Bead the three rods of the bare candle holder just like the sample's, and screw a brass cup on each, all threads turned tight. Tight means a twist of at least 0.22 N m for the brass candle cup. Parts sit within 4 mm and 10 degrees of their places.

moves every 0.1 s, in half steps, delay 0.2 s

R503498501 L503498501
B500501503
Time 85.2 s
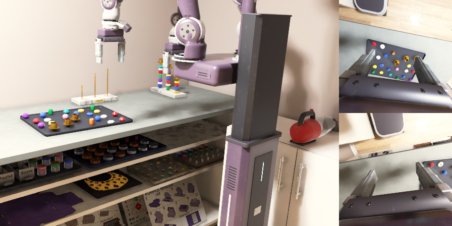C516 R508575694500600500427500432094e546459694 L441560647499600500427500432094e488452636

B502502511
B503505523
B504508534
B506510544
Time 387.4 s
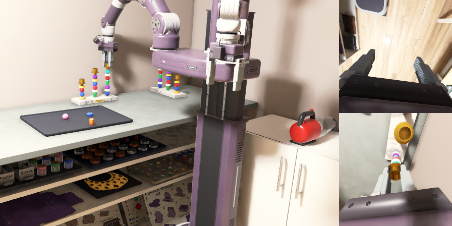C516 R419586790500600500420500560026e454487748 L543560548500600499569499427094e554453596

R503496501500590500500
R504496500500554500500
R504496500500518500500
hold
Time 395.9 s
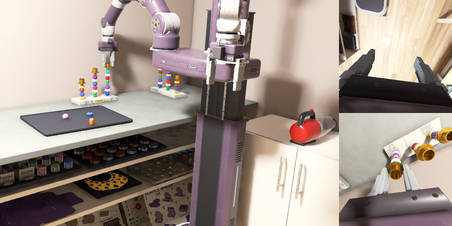C516 R419586791500600501420500440036e454487748 L543560548500600499569499427094e554453596

R502498499500398500500
R502498499500398500500
R501498497500406500500
R501498497500442500500
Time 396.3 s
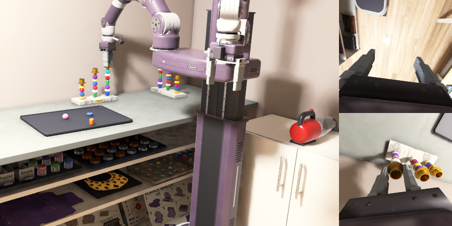C516 R419586791500600500485500401036e454487748 L543560548500600499569499427094e554453596

hold
R502498499501498502500
hold
hold
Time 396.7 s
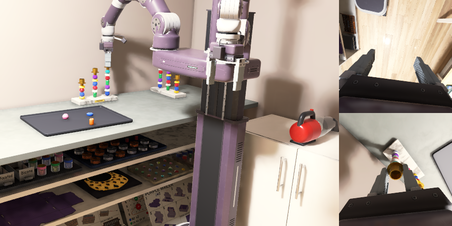C516 R419586791500600500521500402036e454487748 L543560548500600499569499427094e554453596

R502498499500500500464
hold
hold
hold
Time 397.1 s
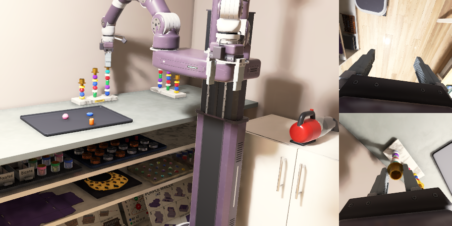C516 R419586791500600500521500402026e454487748 L543560548500600499569499427094e554453596

R500498500500508500500
R500498500500544500500
R500498500500582500500
R500498500500598500500
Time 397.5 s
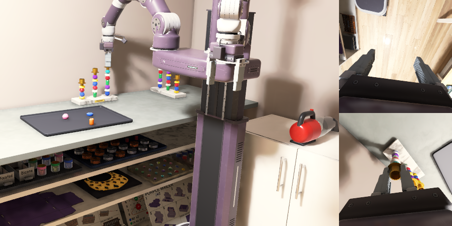C516 R419586791499600500514500401026e454487748 L543560548500600499569500427094e554453596

R500498500500604500500
R500498500499604498500
R500498500499602498500
R503498501502602499500
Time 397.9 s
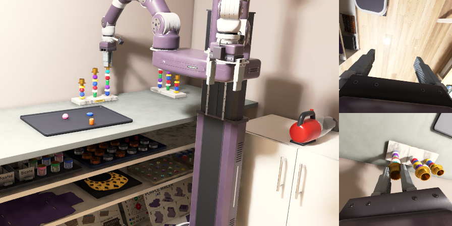C516 R419586791499600500443500418026e454487748 L543560548500600499569500427094e554453596

R503498501502594499500
R501498502502560499500
hold
hold
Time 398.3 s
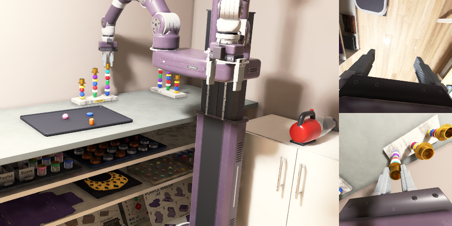C516 R419586790500600500403500475026e454487748 L543560548500600499569500427094e554453596

hold
R503498501500526500500
R503498501500546500500
R503498501499532498500
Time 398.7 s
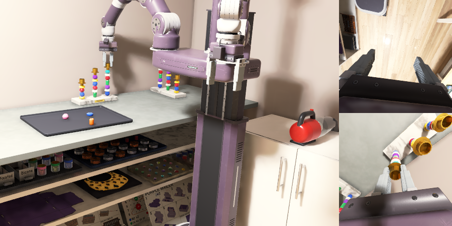C516 R419586790500600500402500482026e454487748 L543560548500600499569500427094e554453596

R503498501499512498500
R503498501
hold
R503498501502504499500
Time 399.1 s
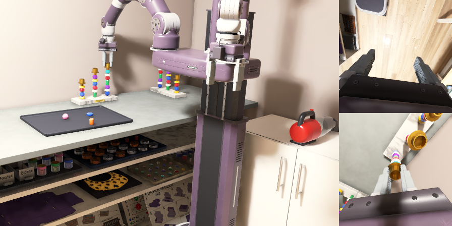C516 R419586790500600500400500502026e454487748 L543560548500600499569500427094e554453596

R503498501502524499500
R503498501501542497500
R503498501499532498500
R503498501500512500500
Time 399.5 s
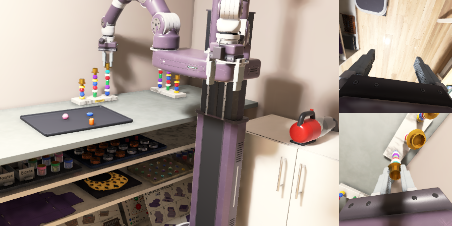C516 R419586790500600500401500514026e454487748 L543560548500600499569500427094e554453596

hold
hold
R503498501500500500510
hold
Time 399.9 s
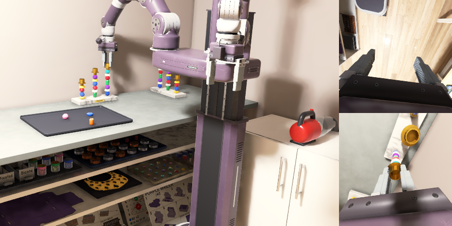C516 R419586790500600500403500524026e454487748 L543560548500600499569500427094e554453596

hold
hold
R502498499500492500500
R501498497500456500500
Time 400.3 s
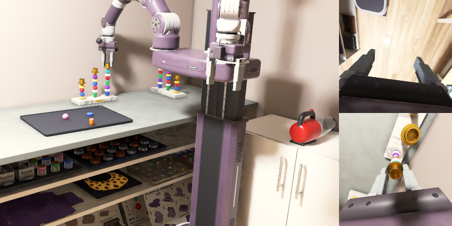C516 R419586791500600500403500524036e454487748 L543559548500600499569499427094e554453596

R501496497500418500500
R502496499500402500500
R502498499500398500500
R501498497500398500500
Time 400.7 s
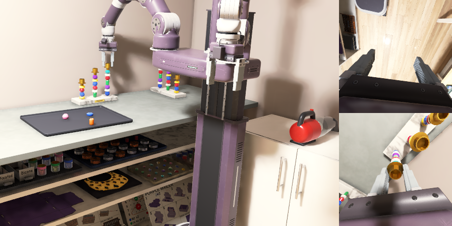C516 R419586791500600500404500472036e454487748 L543560548500600499569499427094e554453596

R501498497500398500500
R502498499500398500500
R502498499500400500500
R502498499500398500500
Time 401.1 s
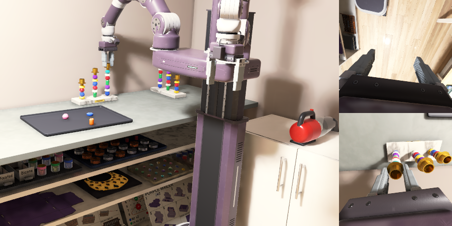C516 R419586791500600500452500412036e454487748 L543560548500600499569499427094e554453596

R501498497500398500500
R501498497500398500500
R502498499498400501500
R502498499498400501500
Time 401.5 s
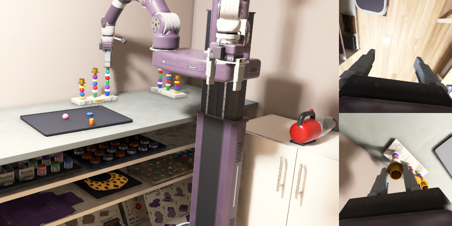C516 R419586791500600500529500404036e454487748 L543560548500600499569499427094e554453596

R502498499500400500500
R501498497501398502500
R501498497501406502500
R502496499500442500500
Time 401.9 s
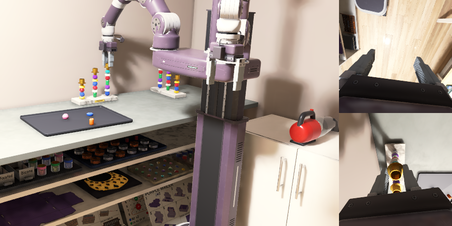C516 R419586791500600500588500452036e454487748 L543559548500600499569499427094e554453596

R502498499500480500500
hold
hold
R501496497500502500464
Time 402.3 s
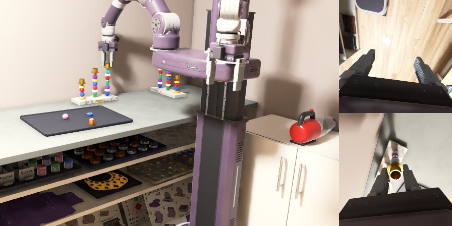C516 R419586791500600500597500476036e454488748 L543560548500600499569499427094e554453596

hold
hold
hold
R502498499500506500500
R502498499500544500500
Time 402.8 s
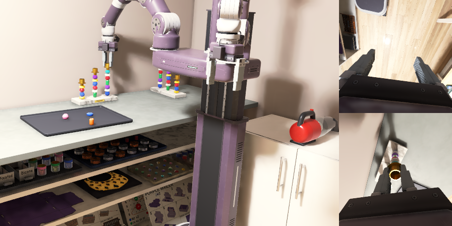C516 R419586791500600500597500476026e454487748 L543559548500600499569499427094e554453596

R502498499500586500500
R502498499502604499500
R502498499502606499500
R500498500502604499500
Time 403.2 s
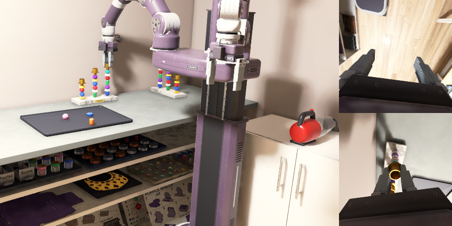C516 R419586791500600500577500436026e454487748 L543560548500600499569500427094e554453596

R500498500500600500500
R500498500500562500500
hold
hold
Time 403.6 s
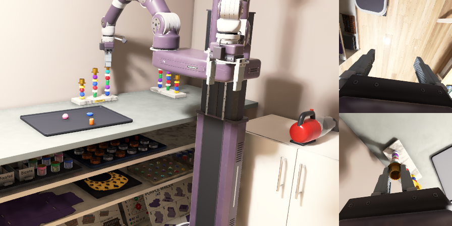C516 R419586791500600500515500401026e454487748 L543560548500600499569500427094e554453596

hold
R500498500500534500500
R500498500500566500500
R500498500500576500500
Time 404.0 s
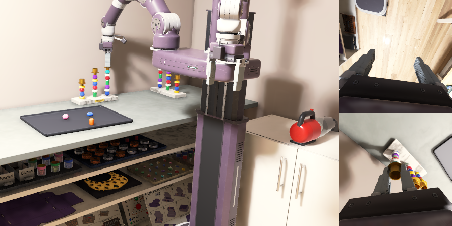C516 R419586791500600500508500400027e454487748 L543560548500600499569500427094e554453596

R502498499500576500500
R502498499500574500500
R502498499500572500500
R502498499500544500500
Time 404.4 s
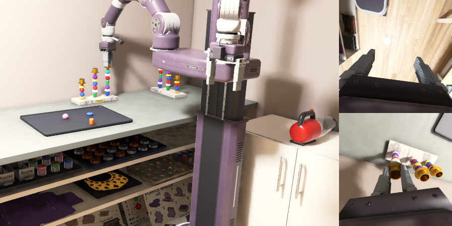C516 R419586791500600500452500412027e454487748 L543560548500600499569499427094e554453596

R502498499500514500500
hold
hold
R502498499500500500518
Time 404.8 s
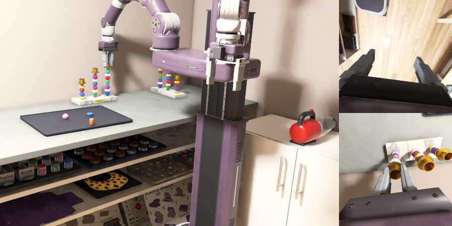C516 R419586791500600500430500428026e454487748 L543560548500600499569499427094e554453596

hold
hold
hold
R502484499
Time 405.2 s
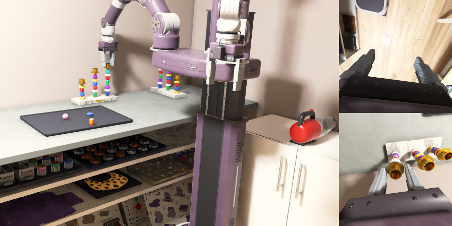C516 R419586791500600500430500428044e454487748 L543560548500600499569499427094e554453596

R502462499
R512446487
R528438468
R542442447
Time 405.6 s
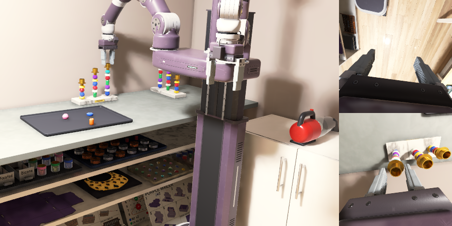C516 R419581791500600500430500428044e455482746 L543559548500600499569499427094e554453596

R554458434
R554472434
R542480447
R525488466
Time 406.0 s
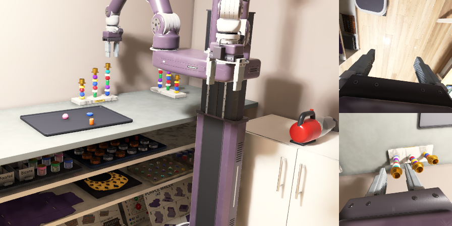C516 R428571779499600501430500428044e463468736 L543560548500600499569499427094e554453596

R512496487
hold
hold
hold
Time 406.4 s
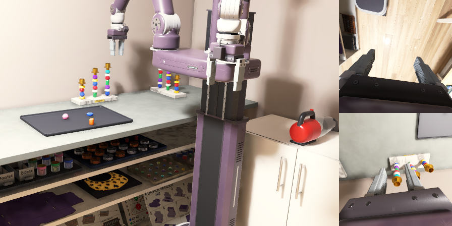C516 R433569773500600500430500428044e466466733 L543560548500600499569500427094e554453596

hold
hold
hold
hold
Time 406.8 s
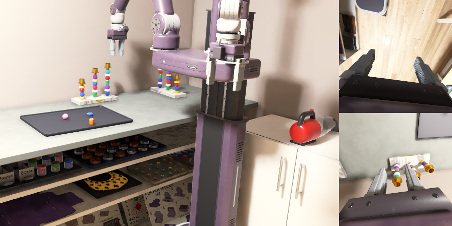C516 R433569773500600500430500428044e466466733 L543560548500600499569500427094e554453596

hold
hold
hold
hold
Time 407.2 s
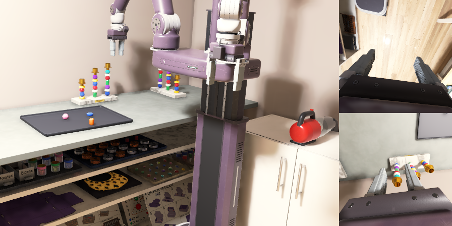C516 R433569773500600500430500428044e466466733 L543560548500600499569500427094e554453596

hold
hold
hold
hold
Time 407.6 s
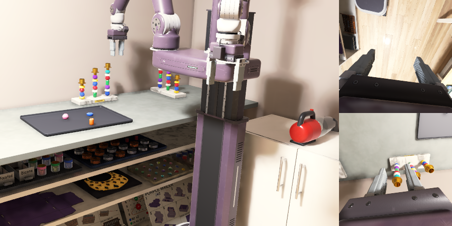C516 R433569773500600500430500428044e466466733 L543560548500600499569500427094e554453596

done
